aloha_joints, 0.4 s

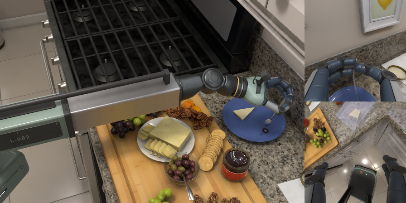R joints -12 117 28 16 -96 92, 510 -7 1100, 28 34 -90, 28 -92 -26, 126, tips 0 -75 146, 12 74 147, -12 74 147. L joints 44 90 265 58 -25 17, 766 735 1067, 90 37 -22, 33 -92 -22, 0, tips 0 6 128, 12 -6 130, -12 -9 129. Torso joints 608. Camera 717 -99 1788, -30 64 -71, 90 43 1
[0.763, 1.577, 0.265, 1.004, -0.433, 0.297, 0.00, 0.000, 0.006, 0.128, 0.012, -0.006, 0.130, -0.012, -0.009, 0.129, -0.201, 2.040, 0.028, 0.279, -1.676, 1.607, 1.00, 0.000, -0.075, 0.146, 0.012, 0.074, 0.147, -0.012, 0.074, 0.147, 0.608]

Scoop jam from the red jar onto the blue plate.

[0.773, 1.566, 0.265, 0.835, -0.316, 0.779, 0.00, 0.000, -0.003, 0.123, 0.012, 0.004, 0.123, -0.012, -0.001, 0.124, -0.201, 2.040, 0.028, 0.279, -1.676, 1.607, 1.00, 0.000, -0.075, 0.146, 0.012, 0.074, 0.147, -0.012, 0.074, 0.147, 0.608]
